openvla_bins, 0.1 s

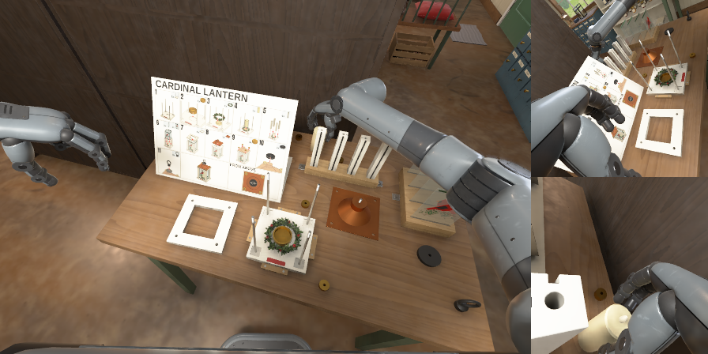R 183 -152 818, 0 60 80, -54 -67 51, 55, tips 17 11 124, 27 82 125, 6 83 125, -13 41 67. L -325 -13 422, 1 61 80, -87 39 -29, 64, tips 17 -6 124, 27 -87 125, 6 -87 125, -13 -40 67. Base. Head 1 53. Camera 1496, 0 -60 -80

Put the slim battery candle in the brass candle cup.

128 131 130 128 128 128 125 128 128 128 128 127 128 128 127 128 128 128 128 128 128 128 128 128 128 171 128 128 128 128 128 128 128 128 128 128 128 128 128 128 128 128 128
